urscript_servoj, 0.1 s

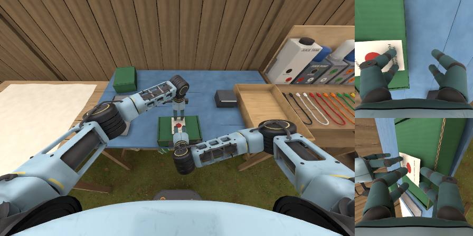R joints 60 22 -107 121 1 -95 -76, 412 -11 911, 79 4 -62, -61 -3 -79, 23, tips 19 -19 131, 19 20 131, -19 19 131, -19 -19 131. L joints 67 2 -77 57 59 -83 -124, 558 -5 897, 12 1 -99, 99 4 12, 68, tips 19 42 131, 19 -42 131, -19 -42 131, -19 42 131. Torso joints 755. Base. Head 0 54. Camera 125 0 1446, 58 0 -81, 0 -100 0
servoj([1.0463, 0.3890, -1.8592, 2.1056, 0.0136, -1.6548, -1.3343]) # right
rq_move(203) # right
set_thumb([0.019, -0.019, 0.131]) # right
set_index([0.019, 0.020, 0.131]) # right
set_middle([-0.019, 0.019, 0.131]) # right
set_ring([-0.019, -0.019, 0.131]) # right
servoj([1.1732, 0.0369, -1.3421, 0.9905, 1.0237, -1.4528, -2.1706]) # left
rq_move(100) # left
set_thumb([0.019, 0.042, 0.131]) # left
set_index([0.019, -0.042, 0.131]) # left
set_middle([-0.019, -0.042, 0.131]) # left
set_ring([-0.019, 0.042, 0.131]) # left
set_torso([0.755])
set_base([0.000, 0.000, 0.0000])
set_head([0.0008, 0.9485])

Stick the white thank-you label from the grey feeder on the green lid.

servoj([1.0406, 0.3799, -1.8745, 2.1136, -0.0074, -1.6805, -1.3259]) # right
set_thumb([0.019, -0.019, 0.130]) # right
set_index([0.019, 0.019, 0.131]) # right
set_ring([-0.019, -0.018, 0.131]) # right
servoj([1.1644, 0.0387, -1.3531, 0.9965, 1.0070, -1.4356, -2.1582]) # left
rq_move(95) # left
set_index([0.019, -0.044, 0.131]) # left
set_middle([-0.019, -0.044, 0.131]) # left
set_head([0.0023, 0.9474])
